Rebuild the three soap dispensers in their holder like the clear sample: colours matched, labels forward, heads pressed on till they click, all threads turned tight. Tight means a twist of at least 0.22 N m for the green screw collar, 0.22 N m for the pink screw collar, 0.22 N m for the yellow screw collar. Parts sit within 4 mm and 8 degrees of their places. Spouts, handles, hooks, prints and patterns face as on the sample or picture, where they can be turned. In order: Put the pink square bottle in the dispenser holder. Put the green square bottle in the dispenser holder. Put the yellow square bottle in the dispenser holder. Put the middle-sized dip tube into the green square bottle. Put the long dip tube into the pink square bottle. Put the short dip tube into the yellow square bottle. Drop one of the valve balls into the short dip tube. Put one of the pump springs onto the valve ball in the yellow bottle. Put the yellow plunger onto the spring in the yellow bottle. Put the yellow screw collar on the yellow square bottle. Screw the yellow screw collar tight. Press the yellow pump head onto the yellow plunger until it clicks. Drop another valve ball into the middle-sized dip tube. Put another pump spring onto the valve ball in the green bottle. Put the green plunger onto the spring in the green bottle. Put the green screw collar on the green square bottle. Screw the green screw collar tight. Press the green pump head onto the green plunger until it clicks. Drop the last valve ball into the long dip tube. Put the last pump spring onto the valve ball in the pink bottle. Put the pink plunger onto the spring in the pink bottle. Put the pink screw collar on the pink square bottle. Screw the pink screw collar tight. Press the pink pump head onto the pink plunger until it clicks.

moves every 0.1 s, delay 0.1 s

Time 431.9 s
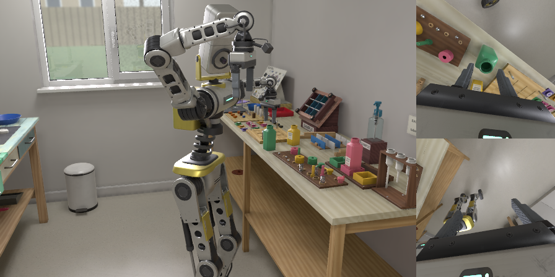C516 R525551556500600501457501410110e458518569 L583628770500600500446500584052e513581785

hold
hold
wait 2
L502506502
L503512503
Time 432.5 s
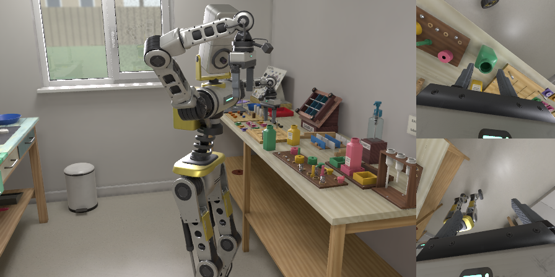C516 R525551556500600501457501410110e458519569 L583628770500600500446500584052e513581785

L502517502
L501518501
L500514500
L500509500
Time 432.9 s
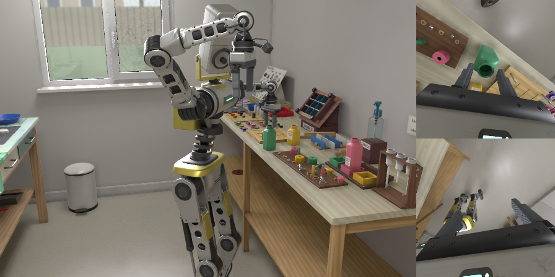C516 R525551556500600501457501410110e458519569 L584635771500600500446500584052e513581785

L500505500
hold
hold
hold
L500499500500500500480
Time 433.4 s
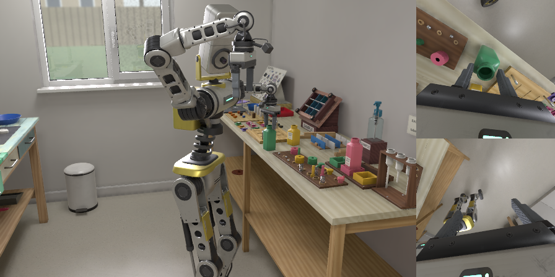C516 R525551556500600501457501410110e458519569 L584637771500600500446500584052e513581785

hold
L500500500
hold
hold
L500500500500500500496
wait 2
L500490500e500502500
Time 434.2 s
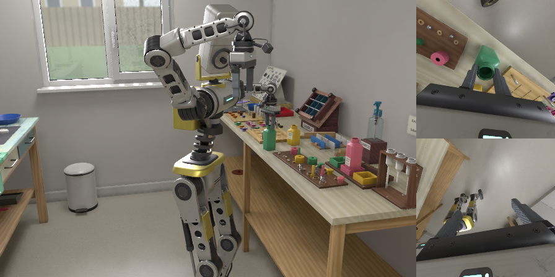C516 R525551556500600501457501410110e458519569 L584637771500600500446500584035e513581785

L500480500e501501500
L500470500e501497501
L501465498500502500500e505488502
L508469492500512500500e512484504
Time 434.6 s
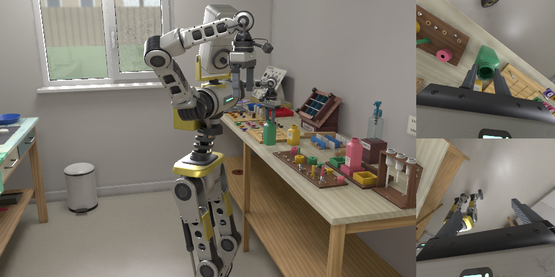C516 R525551556500600501457501410110e458519569 L584627771500600500446500584035e513581785

L516476485500523500500e523481505
L523485478500531500500e531483506
L527491474500535500500e537491505
L529495473500535500500
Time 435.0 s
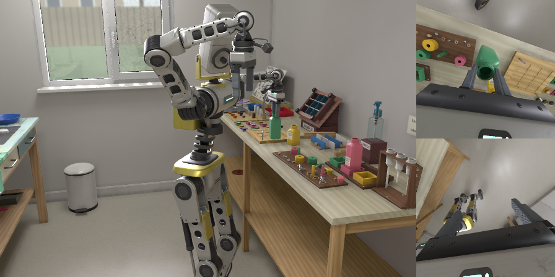C516 R525551556500600501457501410110e458518569 L591618764500600500480500598035e522574787

L529496473500535500500
L528497472500535500500
L528497472500535499500
L529498472500536499500
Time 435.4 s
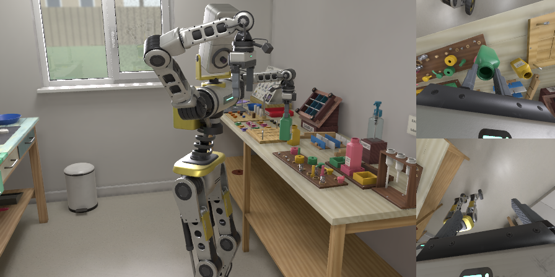C516 R526551556500600501457501410110e458518569 L604617751499600500533500594035e540572787

L529499473500536500500
L528500473500535500500
L528500473499535500500
L529500472499535500500
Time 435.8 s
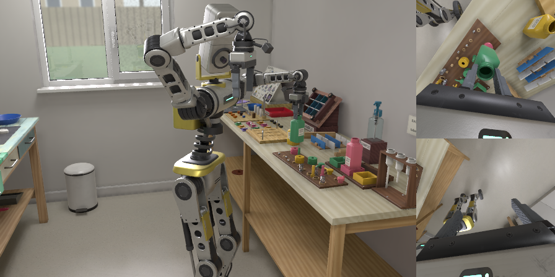C516 R526551556500600501457501410110e458518569 L616616740500600500576500564035e557572783

L529501472500535499500
L528501472500536499500
L528501473500536500500
L528502473500535500500
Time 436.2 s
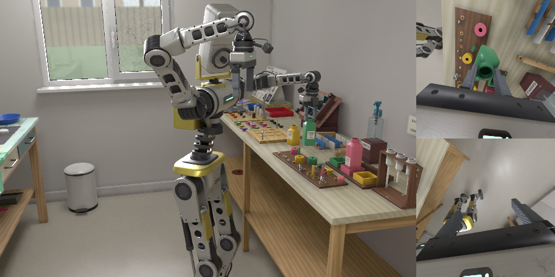C516 R526551556500600501457501410110e458518569 L629617727500600500599500516035e573573775

Re500501500 L529503472500535499500e528498475
L529503472500536499500
L528502473500536500500
L528504473500536500500
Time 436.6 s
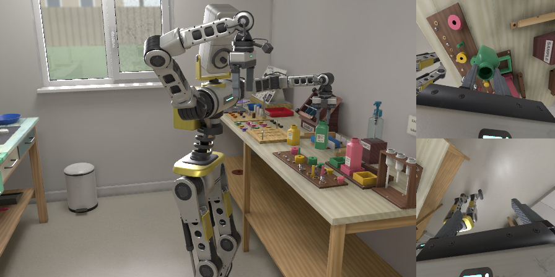C516 R525551556501600501457501410110e458518569 L641618715500600500593500464035e586573764

L529505473500536499500
L528506472500536499500
L526507473500534500500
L522508479500529500500
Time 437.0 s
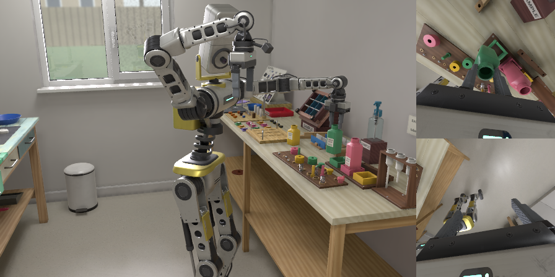C516 R526551556500600501457501410110e458518569 L653621703500600500562500421035e596574749

L516508485500522500500
L508505492499512499500
hold
L500500501500501500500
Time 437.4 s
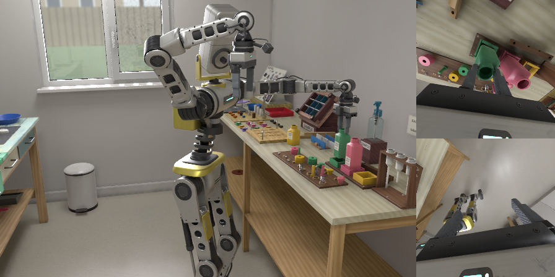C516 R526551556500600501457501410110e458518569 L659624698500600500539500408035e600574739

hold
hold
hold
hold
L500506500
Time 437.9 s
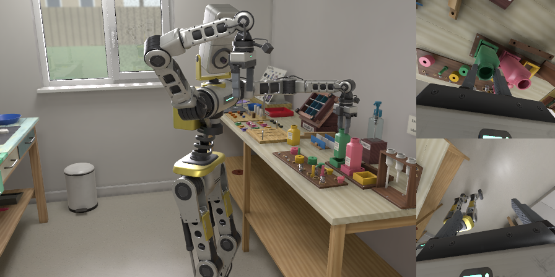C516 R526551556500600501457501410110e458518569 L659624698500600500538500408035e600575739

L501513500
L501517500
L500517500
L500516500
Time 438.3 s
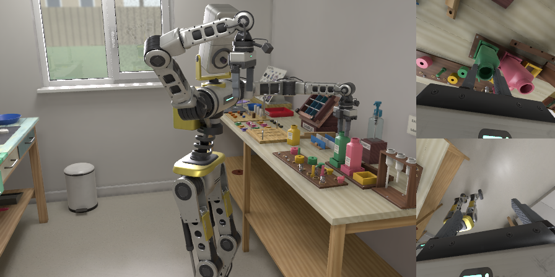C516 R526551556500600501457501410110e458518569 L659628698500600500538500408035e600576739

L500513500
L500508500
hold
hold
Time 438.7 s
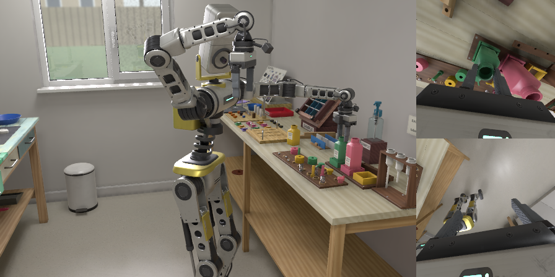C516 R526551556500600501457501410110e458518569 L659634698500600500538500408035e600579739

hold
L500500500500500500517
hold
hold
hold
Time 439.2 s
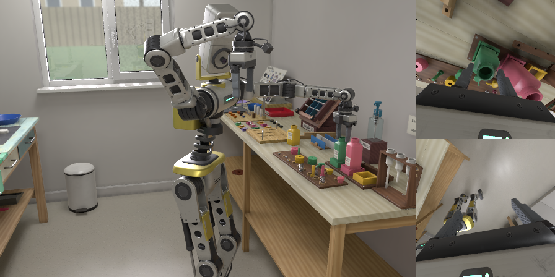C516 R525551556500600501457501410110e458518569 L659634698500600500538500408052e600579739

L500495500
L500487500
L497481507500494500500
L492481519500484500500
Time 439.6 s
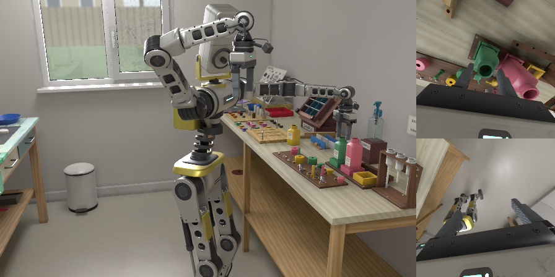C516 R526551556500600501457501410110e458518569 L659630698500600500539500408052e600578739

L487486533500474500500
L484492543500468500500
L482497547500465500500
L481500548500465500500
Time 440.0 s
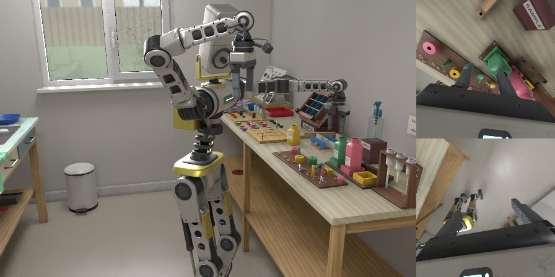C516 R525551556500600501457501410110e458518569 L653625713500600500572500431052e595576751

L481502549500464500500
L481503549500464500500
L481504548500464501500
L481505548500465501500
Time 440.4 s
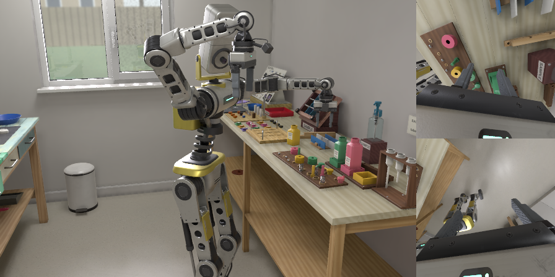C516 R525551556500600501457501410110e458518569 L645626734501600500597499478052e583575766

L482506548500465500500
L482506549500464500500
L481506549500464500500
L481506548500464500500
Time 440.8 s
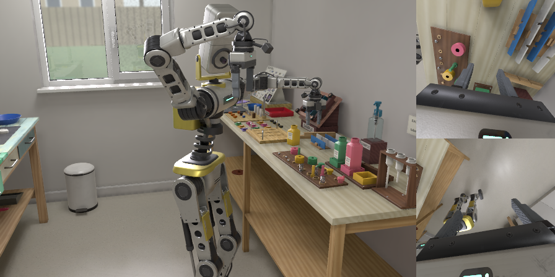C516 R525551556500600501457501410110e458518569 L637628756500600500595500531052e570574777

L481507548500465500500e474498514
L482507548500465500500e476499512
L482507548500465500500e478500510
L482507548500465500500
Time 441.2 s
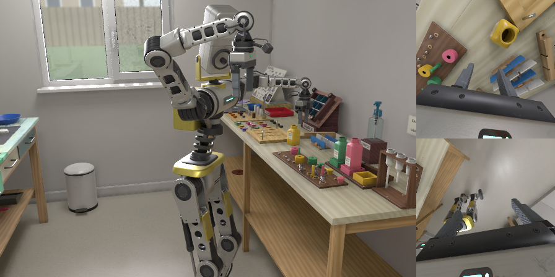C516 R526551556501600501457501410110e458519569 L629631777500600500566500575052e558573782

L484507542500469500500
L487506531500477500500
L492503519501486500500
L497501508
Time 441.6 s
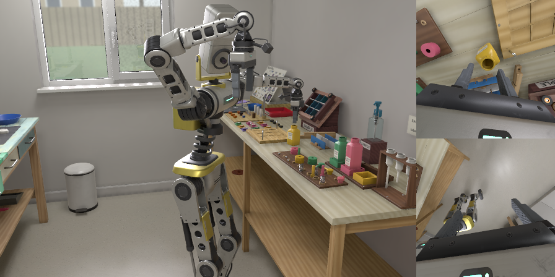C516 R525551556500600501457501410110e458519569 L623634793500600500530500595052e551572785

L500500501500499500500
hold
hold
L500500500
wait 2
L500506499
L500513499
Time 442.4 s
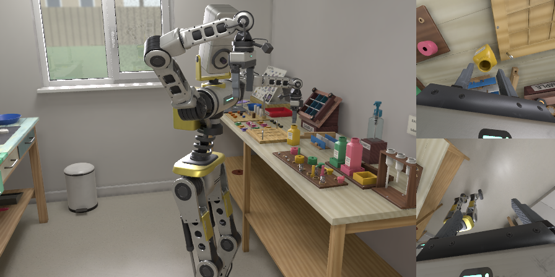C516 R525551556500600501457501410110e458519569 L622634794500600500528500596052e551572785

L500517499
L501518499
L501514500
L500509500
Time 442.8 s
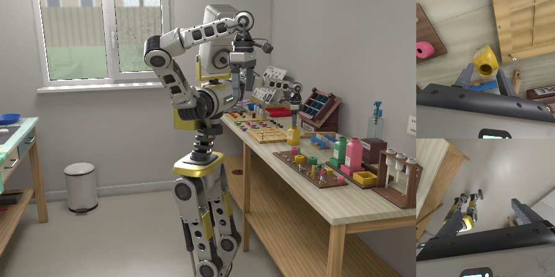C516 R525551556500600501457501410110e458519569 L623641793500600500528500596052e552572785

L500504500
hold
L500500500
hold
L500500500500500500480
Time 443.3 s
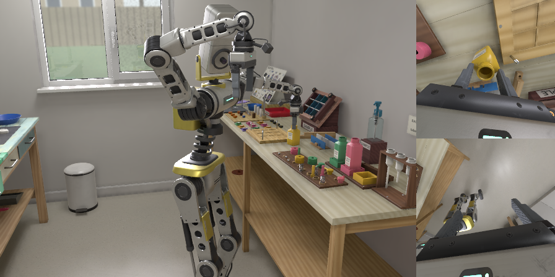C516 R525551556500600501457501410110e458519569 L623643793500600500528500596052e553572784

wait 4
L500500500500500500496
hold
hold
L500490500
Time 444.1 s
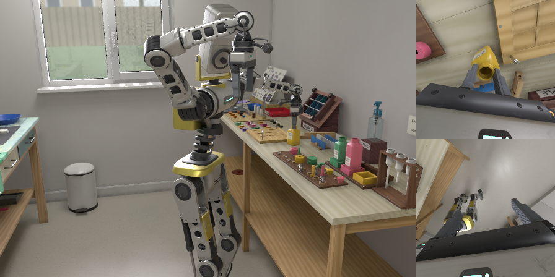C516 R525551556500600501457501410110e458519569 L623643793500600500528500596035e553572784

L500479500
L500467499
L499460496e495501502
L495464485500502501500e493502502
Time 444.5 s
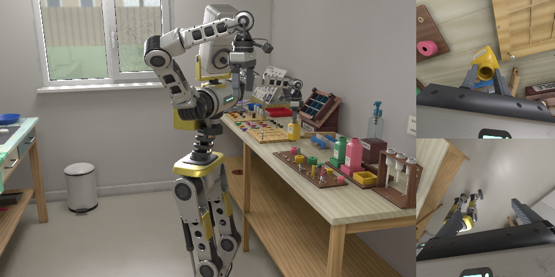C516 R526551556500600501457501410110e458519569 L623633793500600500528500596035e551571785

L492474470500504501500
L489483458500505500500
L487489452500505500500
L487494450500505500500
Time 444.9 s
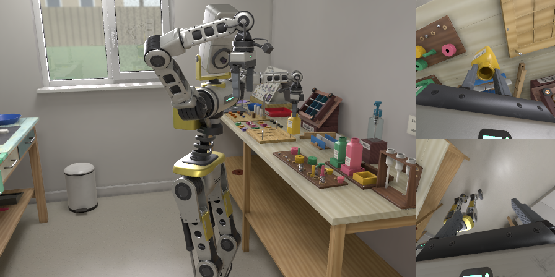C516 R526551556500600501457501410110e458518569 L619622779500600500533499594035e548571786

L487497449500505500500
L486499448499505501500e503504500
L486501448499505501500
L487502449499505500500
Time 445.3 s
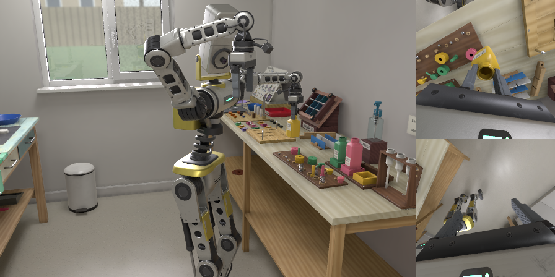C516 R525551556500600501457501410110e458519569 L613621757500600501541499591035e547571786

L488502451499505500500
L490501461500504500500
L493501473500503500500
L496501486
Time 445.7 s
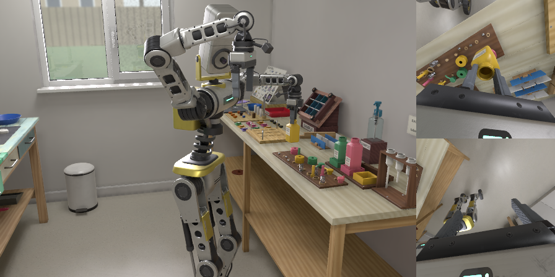C516 R526551556500600501457501410110e458519569 L608622738500600501547499589035e552572785

hold
hold
hold
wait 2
B501500495
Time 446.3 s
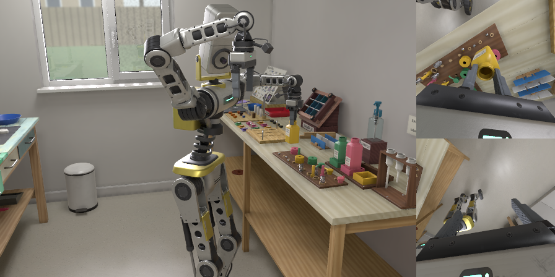C516 R526551556500600501457501410110e458519569 L607622736500600500547500588035e554572784

B502500485
B503500473
B504500463
R499500499 L500500499 B506500454
